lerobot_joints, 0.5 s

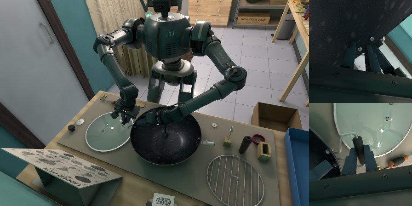R joints 105 -2 -125 63 -69 83 -124, 527 -48 110, -1 -32 -95, 2 -95 32, 17. L joints 79 40 -100 88 -40 35 50, 514 31 96, 9 -85 -52, 58 -38 72, 20. Torso joints 350. Base. Camera 951 367 748, -63 -35 -69, -39 91 -10
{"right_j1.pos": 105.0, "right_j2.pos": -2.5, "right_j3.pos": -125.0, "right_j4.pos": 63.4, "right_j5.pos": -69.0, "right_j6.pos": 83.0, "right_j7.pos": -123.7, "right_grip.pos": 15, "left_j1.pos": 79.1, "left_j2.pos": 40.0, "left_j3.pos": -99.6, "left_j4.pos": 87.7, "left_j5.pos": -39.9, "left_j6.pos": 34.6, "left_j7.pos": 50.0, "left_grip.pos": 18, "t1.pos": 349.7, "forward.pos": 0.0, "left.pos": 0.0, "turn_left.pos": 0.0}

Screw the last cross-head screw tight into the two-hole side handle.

{"right_j1.pos": 105.0, "right_j2.pos": -2.4, "right_j3.pos": -125.1, "right_j4.pos": 63.4, "right_j5.pos": -69.0, "right_j6.pos": 83.0, "right_j7.pos": -123.7, "right_grip.pos": 0, "left_j1.pos": 78.8, "left_j2.pos": 38.4, "left_j3.pos": -99.9, "left_j4.pos": 87.2, "left_j5.pos": -40.2, "left_j6.pos": 33.4, "left_j7.pos": 50.5, "left_grip.pos": 14, "t1.pos": 349.7, "forward.pos": 0.0, "left.pos": 0.1, "turn_left.pos": 0.0}
